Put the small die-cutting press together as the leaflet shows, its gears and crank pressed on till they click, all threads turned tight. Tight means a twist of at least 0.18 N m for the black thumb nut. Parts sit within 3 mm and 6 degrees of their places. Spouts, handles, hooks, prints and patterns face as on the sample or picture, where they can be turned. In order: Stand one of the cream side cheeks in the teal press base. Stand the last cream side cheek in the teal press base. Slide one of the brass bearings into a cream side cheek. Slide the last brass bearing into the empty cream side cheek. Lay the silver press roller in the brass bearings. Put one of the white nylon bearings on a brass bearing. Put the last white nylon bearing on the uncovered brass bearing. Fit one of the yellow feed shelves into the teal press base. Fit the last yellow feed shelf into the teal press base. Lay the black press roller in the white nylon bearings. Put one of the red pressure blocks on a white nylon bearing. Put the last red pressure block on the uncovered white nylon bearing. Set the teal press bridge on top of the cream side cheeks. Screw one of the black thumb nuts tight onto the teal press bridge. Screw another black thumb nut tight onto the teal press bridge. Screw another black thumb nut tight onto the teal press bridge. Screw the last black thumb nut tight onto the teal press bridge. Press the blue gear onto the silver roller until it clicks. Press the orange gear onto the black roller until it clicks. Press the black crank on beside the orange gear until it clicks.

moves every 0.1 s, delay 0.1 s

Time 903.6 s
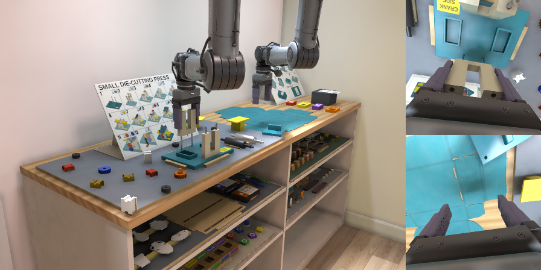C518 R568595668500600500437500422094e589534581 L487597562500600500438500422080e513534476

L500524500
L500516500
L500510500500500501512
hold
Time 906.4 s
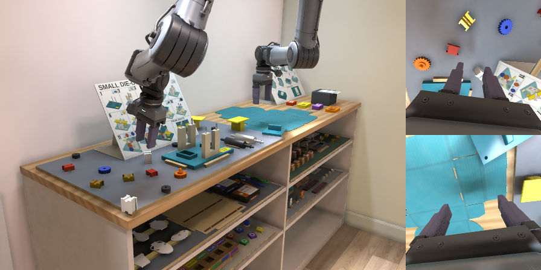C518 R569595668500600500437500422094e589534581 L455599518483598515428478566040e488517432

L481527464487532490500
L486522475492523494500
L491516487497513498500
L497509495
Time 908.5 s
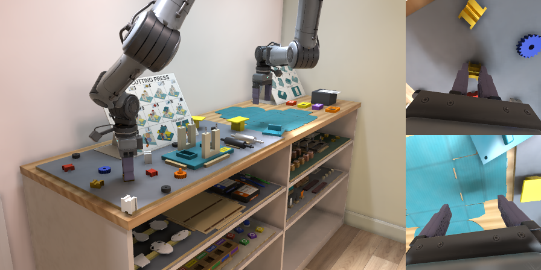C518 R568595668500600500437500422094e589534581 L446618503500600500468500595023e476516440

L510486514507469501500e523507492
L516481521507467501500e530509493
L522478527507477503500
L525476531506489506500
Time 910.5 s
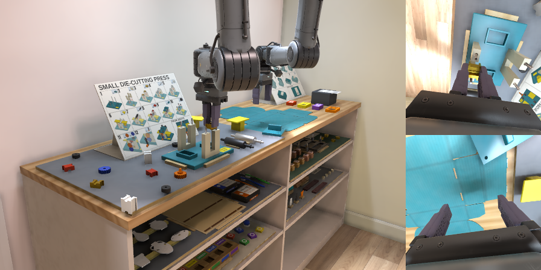C518 R568595668500600500437500422094e589533581 L508590544500600500422500563023e519531457

L500500500
hold
hold
L500503501
L499505501
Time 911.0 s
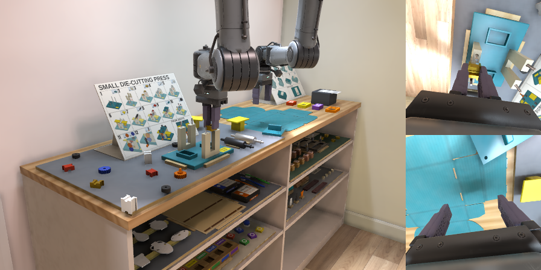C518 R569595668500600500437500422094e589533581 L508591544500600500422500563023e519531456

L499505501500501500500
L500504500
L500503500
hold
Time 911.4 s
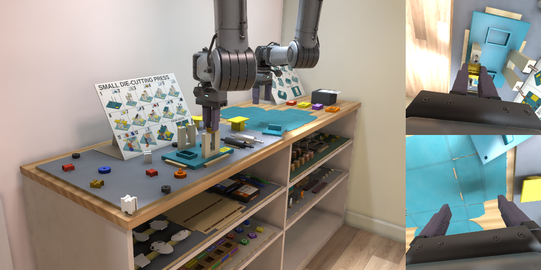C518 R568595668500600500437500422094e589533581 L508593545500600500423500563023e518531457

hold
hold
L500505500
L500511500
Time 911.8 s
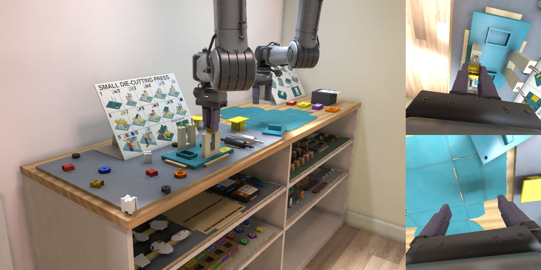C518 R568595668500600500437500422094e589533581 L508594545500600500423500563023e518531457

L500520500
L500527500
L500526500
L500521500
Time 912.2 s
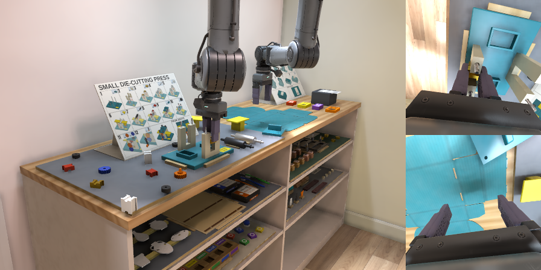C518 R568595668500600500437500422094e589533581 L508603545500600500423500563023e512532457

L500514500
L500509500500500500510
L500504500
hold
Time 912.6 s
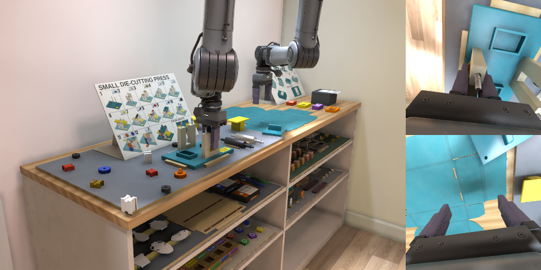C518 R569595668500600500437500422094e589533581 L508609545500600500423500563023e508532459

hold
hold
hold
L500499500
L500492500
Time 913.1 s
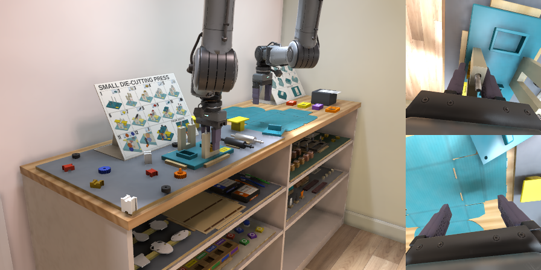C518 R568595668500600500437500422094e589533581 L508609545500600500423500563033e508532458

L500482500
L500468500
L499458498500500500508
L490459490501499500500
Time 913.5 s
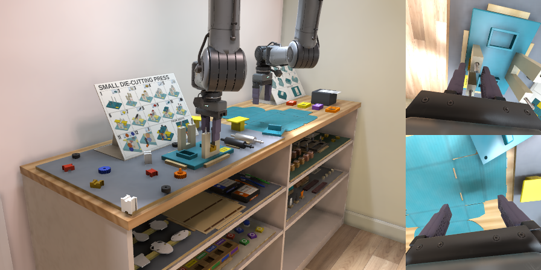C518 R568595668500600500437500422094e589533581 L508598545500600500422500563033e513532457

L479467480501498501500
L470482470500498503500
L463495466501498504500
L459504465502498506500
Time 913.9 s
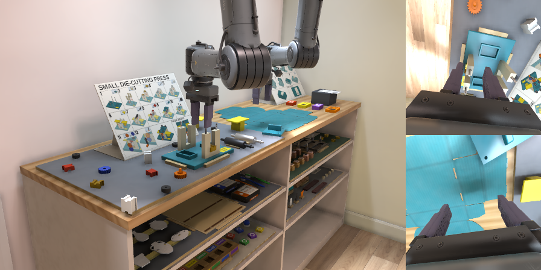C518 R569595668500600500437500422094e589533581 L500587537498600501421498562041e524529451

L459509467502500508500
L457511468501508509500
L456512470500516510500
L456513471498522510500e440476465
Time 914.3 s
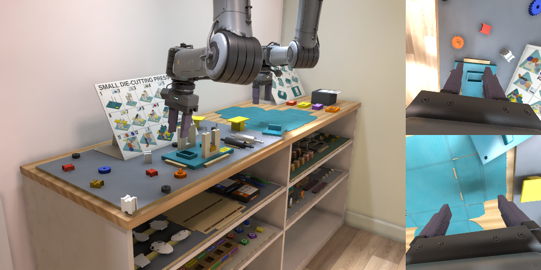C518 R568595668500600500437500422094e589533581 L482590522488599504424488564041e517524437

L455513472497526509500e440472472
L456514473495527506500e454476482
L456514474494526503500e466482490
L456514476494525499500e472489499
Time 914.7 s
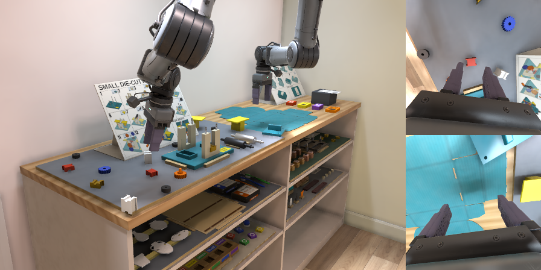C518 R568595668500600500437500422094e589533581 L460597508477597506459484590041e493513425

L456514476493524495500
L457515477493523491500
L458516479493522488500
L459517481494521488500
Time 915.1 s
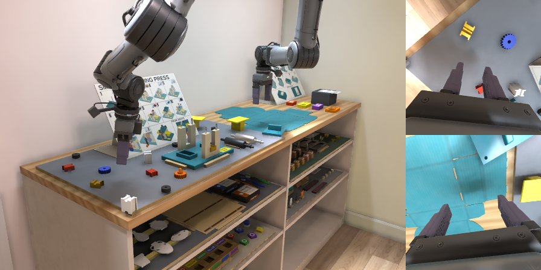C518 R569595668500600500437500422094e589534581 L441603497488599503494496600041e480510427

L462517484496519490500
L473516488498514495500
L484514493499508499500
L494509497500503500500
